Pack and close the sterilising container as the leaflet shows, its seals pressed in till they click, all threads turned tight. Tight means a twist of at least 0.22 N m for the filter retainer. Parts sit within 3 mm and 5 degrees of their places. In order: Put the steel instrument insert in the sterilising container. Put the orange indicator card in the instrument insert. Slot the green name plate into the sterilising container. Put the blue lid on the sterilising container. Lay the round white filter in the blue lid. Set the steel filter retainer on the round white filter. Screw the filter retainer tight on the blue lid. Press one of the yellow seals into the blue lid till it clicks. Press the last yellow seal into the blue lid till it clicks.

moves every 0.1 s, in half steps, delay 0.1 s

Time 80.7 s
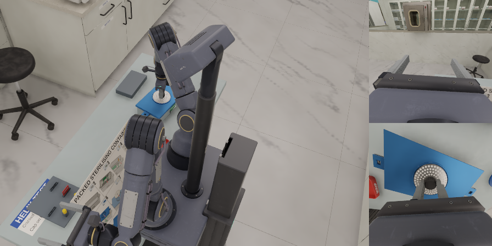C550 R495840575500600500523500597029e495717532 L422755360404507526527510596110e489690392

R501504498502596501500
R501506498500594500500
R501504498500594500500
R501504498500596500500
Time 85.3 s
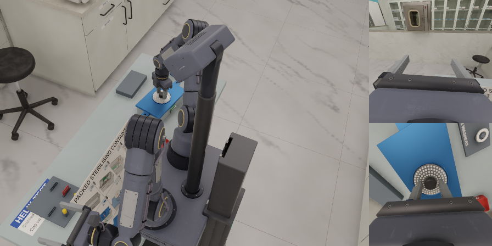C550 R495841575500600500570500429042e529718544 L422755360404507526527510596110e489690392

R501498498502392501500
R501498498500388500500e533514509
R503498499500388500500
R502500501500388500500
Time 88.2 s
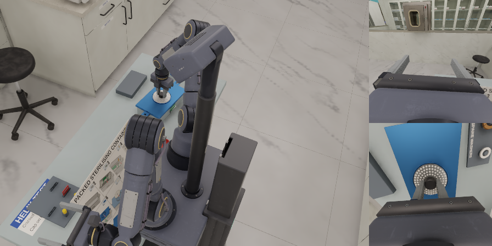C550 R495841575500600500576500434029e529719545 L422756360404507526527510596110e489690392

R503504499500598500500
R503504497500598500500
R503506497500598500500
R503506497500598500500
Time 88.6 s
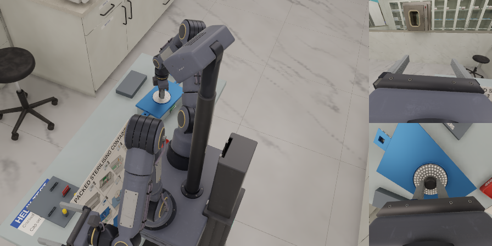C550 R495841575500600500514500401029e524717543 L422756360404507526527510596110e489690392

R503506497500598500500
R503506497500596500500
R503506497500598500500
R503506497500598500500
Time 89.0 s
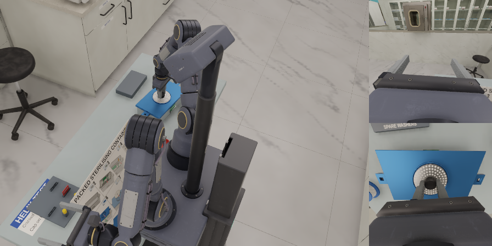C550 R495841575500600500446500416029e519716541 L422755360404507526527510596110e489690392

R502506494500598500500
R502504494500598500500
R502506494500598500500
R502506494500598500500
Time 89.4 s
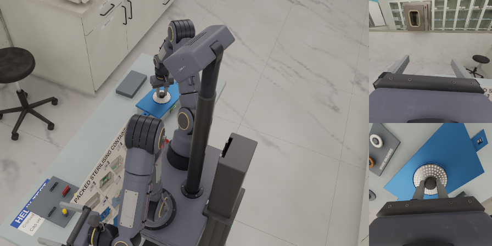C550 R495841576500600500404500472029e513715539 L422755360404507526527510596110e489690392

R502504494500596500500
R501504496500596500500
R501506496499598502500
R499506496499598502500
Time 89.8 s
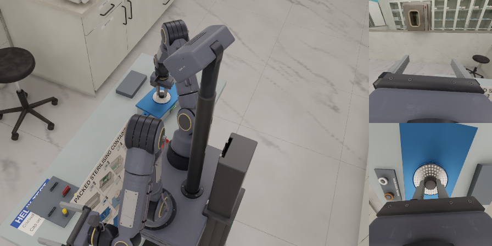C550 R495841575500600501410500543029e506715536 L422755360404507526527510596110e489690392

R499504496499596502500
R499504496500598500500
R499504496500596500500
R499504496500596500500
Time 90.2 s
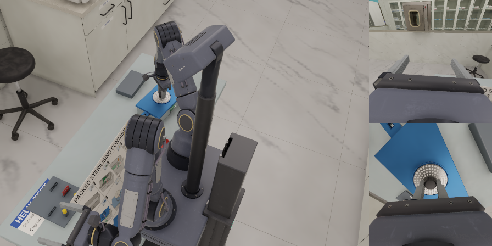C550 R495841575500600500461500592029e499716534 L422755360404507526527510596110e489690392

R499504497499598502500
R499504497499598502500
R501504498500598500500
R501504498500598500500
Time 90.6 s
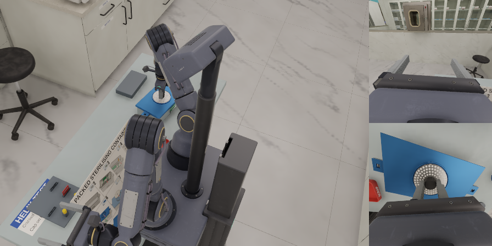C550 R495841575500600500530500595029e492718531 L422755360404507526527510596110e489690392

R501504498500598500500
R501504498500598500500
R501504498500598500500
R501504498500598500500
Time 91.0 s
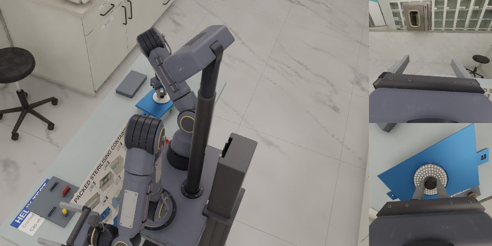C550 R495841575500600500585500552029e484721527 L422755360404507526527510596110e489690392

R501504498500580500500
R501504498500542500500
hold
hold
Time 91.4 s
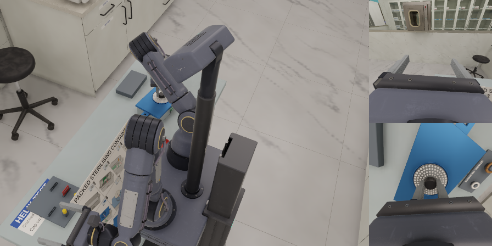C550 R495841575500600500600500500029e478725525 L421756360404507526527510596110e489690392

R503500499
R503500499500500500513
hold
hold
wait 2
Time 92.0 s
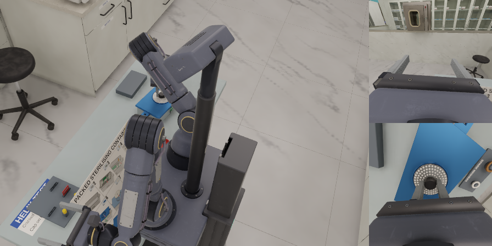C550 R495841575500600500600500500039e478725525 L421755360404507526527510596110e489690392

hold
R501498498500492500500
R501498498500456500500
R500498500500416500500
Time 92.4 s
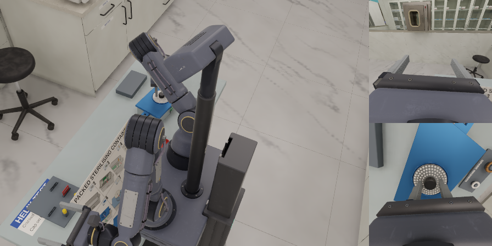C550 R495841575500600500600500502042e478725525 L421755360404507526527510596110e489690392

R502498501500396500500
R503498499500396500500
R503498499500394500500
R501498498500394500500
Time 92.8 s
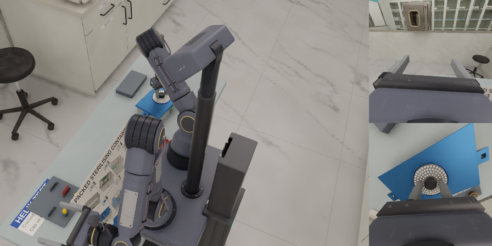C550 R495841575500600500576500565042e485721528 L422755360404507526527510596110e489690392

R501498498500396500500
R503498499500394500500
R503498499500394500500
R501498498500392500500
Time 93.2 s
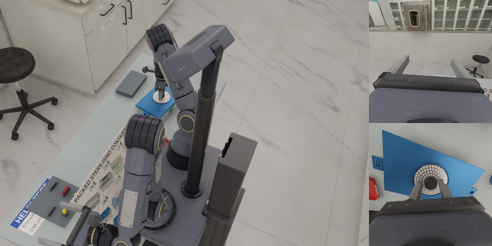C550 R495841575500600500507500600042e494717531 L422755360404507526527510596110e489690392

R501498498500396500500
R503500499500396500500
R503498499500394500500
R501498498500394500500
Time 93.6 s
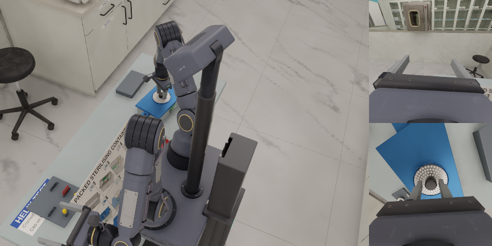C550 R495841575500600500434500575042e502716535 L422755360404507526527510596110e489690392

R501498498500396500500
R501500498500394500500
R500498500500394500500
R502498501501396498500
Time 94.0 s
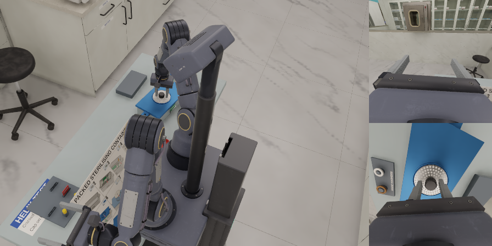C550 R495841575500600500400500504042e509715537 L422755360404507526527510596110e489690392

R503498499501394498500
R501498498500394500500
R501498498500394500500
R501500498500396500500
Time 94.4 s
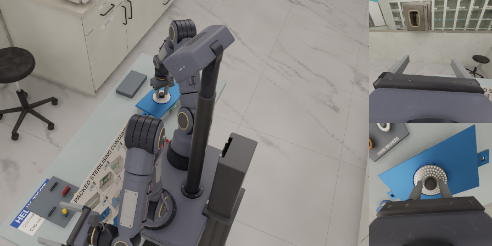C550 R495841575500600500427500432042e516716540 L422755360404507526527510596110e489690392

R501500498500394500500
R503498499500394500500
R503498499500396500500
R501498498500396500500
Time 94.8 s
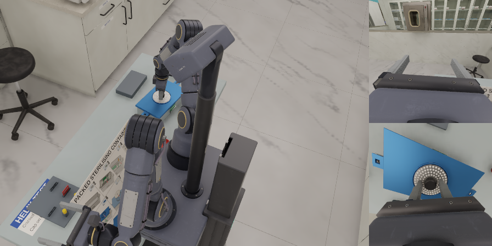C550 R495841575500600500497500400042e522717542 L422755360404507526527510596110e489690392

R501498498500394500500
R501500498500400500500
R501500498500436500500
hold
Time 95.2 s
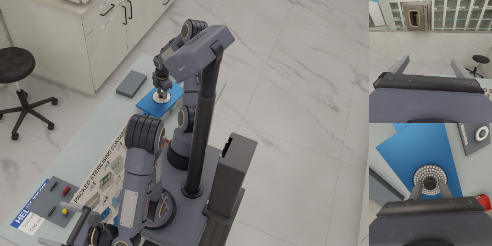C550 R495841575500600500567500425042e528718544 L422755360404507526527510596110e489690392

R501498498500496500500
R501498498500500500460
R501498498502500501460
R501498498502502501460
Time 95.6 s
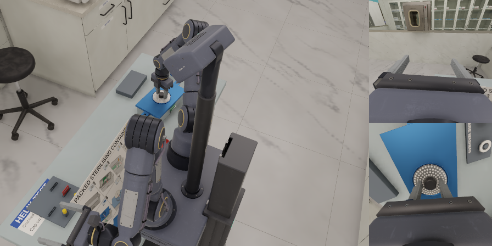C550 R495841575500600500574500433042e528719544 L422755360404507526527510596110e489690392

R503498499500502500462
hold
hold
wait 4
R501500498500520500500
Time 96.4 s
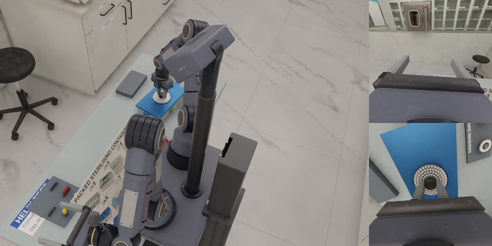C550 R495841575500600500574500433029e528718544 L422755360404507526527510596110e489690392

R501502498500556500500
R501506498500584500500
R501506498500592500500
R501506498500594500500
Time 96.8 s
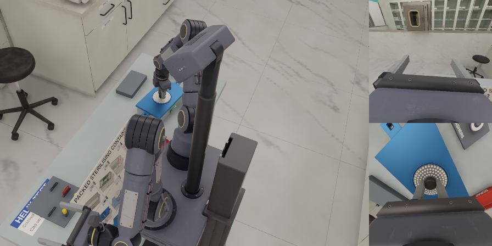C550 R495841575500600500538500407029e526718543 L422755360404507526527510596110e489690392

R501506498500592500500
R501504498500594500500
R501504498500594500500
R501506498500594500500
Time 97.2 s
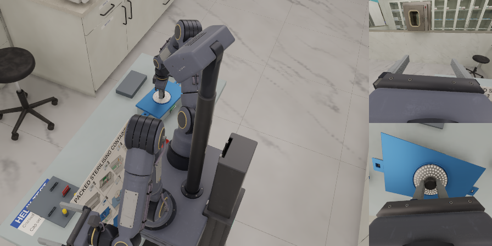C550 R495841575500600500471500404029e520716542 L422756360404507526527510596110e489690392

R501506498500594500500
R501504498500596500500
R501504498500594500500
R501506498499594502500
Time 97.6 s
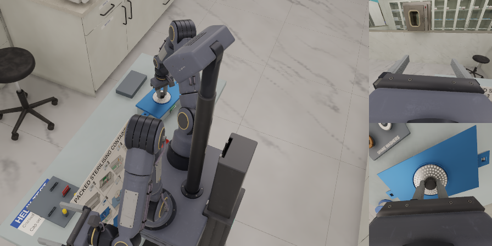C550 R495841575500600500416500445029e515716540 L422756360404507526527510596110e489690392

R501506498499592502500
R501504498500592500500
R501504498500594500500
R501504498500594500500
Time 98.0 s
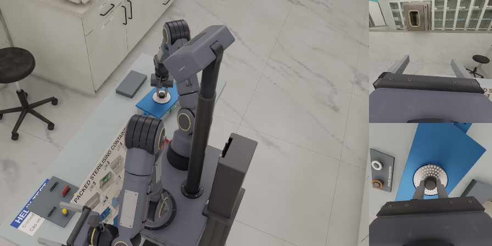C550 R495841575500600500401500510029e509715537 L422755360404507526527510596110e489690392

R501504498500592500500
R501504498500594500500
R501504498500594500500
R501504498500594500500
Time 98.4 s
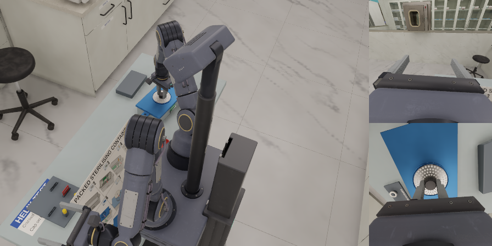C550 R495841575500600500430500571029e502716535 L422755360404507526527510596110e489690392

R499504497500594500500
R499504497500594500500
R499504497500594500500
R501504498500594500500
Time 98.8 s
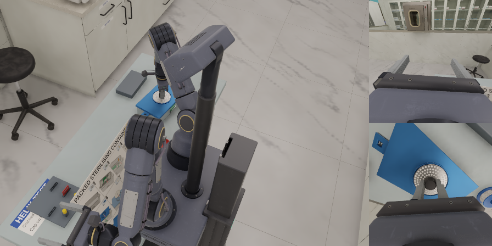C550 R495841575500600500492500600029e495717532 L422755360404507526527510596110e489690392

R501504498500586500500
R501504498500568500500
R501504498500544500500
R501504498500532500500
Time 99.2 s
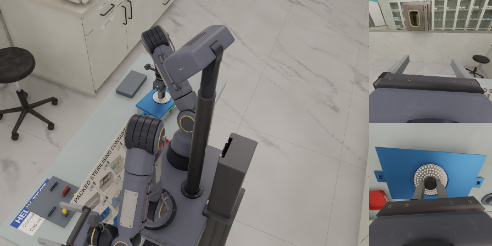C550 R495841575500600500545500589029e489719530 L422755360404507526527510596110e489690392

R501504498500524500500
R501504498500520500500
R499504497500516500500
R499504497500514500500
